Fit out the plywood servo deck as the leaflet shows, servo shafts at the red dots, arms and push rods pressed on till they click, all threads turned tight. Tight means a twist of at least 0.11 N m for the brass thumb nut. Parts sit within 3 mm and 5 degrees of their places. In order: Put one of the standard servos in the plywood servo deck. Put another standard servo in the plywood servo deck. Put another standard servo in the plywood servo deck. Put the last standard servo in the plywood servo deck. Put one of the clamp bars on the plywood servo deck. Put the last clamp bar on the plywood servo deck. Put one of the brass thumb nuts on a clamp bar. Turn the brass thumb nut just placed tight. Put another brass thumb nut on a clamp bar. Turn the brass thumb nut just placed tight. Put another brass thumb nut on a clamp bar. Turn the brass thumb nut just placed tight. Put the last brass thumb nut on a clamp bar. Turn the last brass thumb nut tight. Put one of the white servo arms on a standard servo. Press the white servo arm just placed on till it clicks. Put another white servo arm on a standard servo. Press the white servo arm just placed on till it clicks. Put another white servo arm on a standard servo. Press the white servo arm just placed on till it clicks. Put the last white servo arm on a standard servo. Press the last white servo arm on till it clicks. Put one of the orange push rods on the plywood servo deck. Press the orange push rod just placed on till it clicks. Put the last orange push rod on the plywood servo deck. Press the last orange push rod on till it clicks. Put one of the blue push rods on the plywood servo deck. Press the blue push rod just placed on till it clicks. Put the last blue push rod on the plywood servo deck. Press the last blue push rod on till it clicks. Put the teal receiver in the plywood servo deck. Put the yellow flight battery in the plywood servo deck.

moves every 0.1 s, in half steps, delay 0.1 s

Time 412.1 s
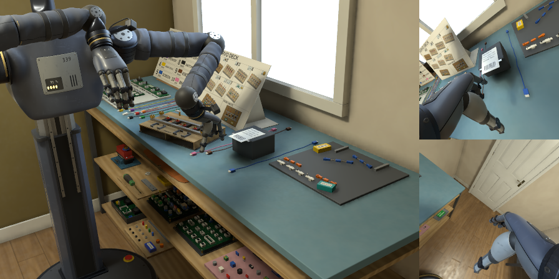C523 R444590545500600499552500415096t515488623i521606624m504606625r487607622l472604602e365542519 L502660621500600500440500420071t515512623i515395624m506457574r490460566l479461559e503585676

B551500499
B546500500
B540500500
B534500500
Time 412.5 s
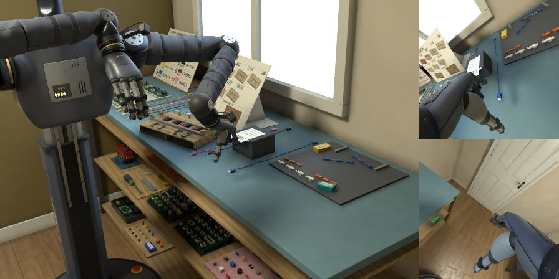C523 R455590526500600500552500415096t515488623i521606624m504606625r487607622l472604602e377542500 L513660603500600500440500420071t515512623i515395624m506457574r490460566l479461559e515585656

B527500500
B520500500
B513500500
hold
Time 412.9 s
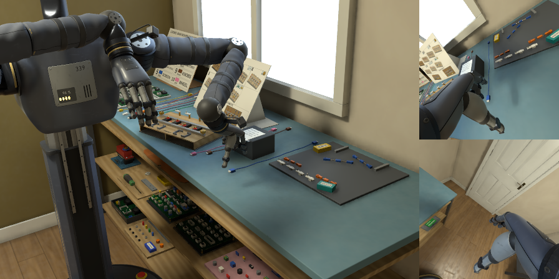C523 R460590517500600500552500415096t515488623i521606624m504606625r487607622l472604602e383542490 L518660594500600500440500420071t515512623i515395624m506457574r490460566l479461559e521585646

hold
hold
hold
hold
